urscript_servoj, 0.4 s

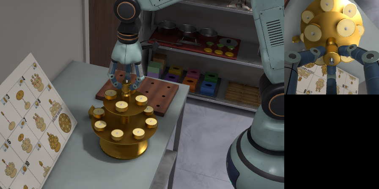R joints 8 8 104 1 60 -94, 425 -62 244, -1 0 -100, 9 100 0, 26, tips 0 -21 146, 19 11 146, -18 10 146. Torso joints 279. Base. Camera 394 942 901, -2 -82 -57, -100 -2 6
servoj([0.1456, 0.1395, 1.8226, 0.0194, 1.0554, -1.6355])
rq_move(209)
set_thumb([0.000, -0.021, 0.146])
set_index([0.019, 0.011, 0.146])
set_middle([-0.018, 0.010, 0.146])
set_torso([0.279])
set_base([0.000, 0.000, 0.0000])

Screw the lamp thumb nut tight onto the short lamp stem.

servoj([0.1437, 0.1389, 1.8235, 0.0202, 1.0528, -0.7689])
rq_move(235)
set_thumb([0.000, -0.010, 0.142])
set_index([0.005, 0.004, 0.140])
set_middle([-0.004, 0.002, 0.139])
set_base([0.000, 0.000, 0.0001])
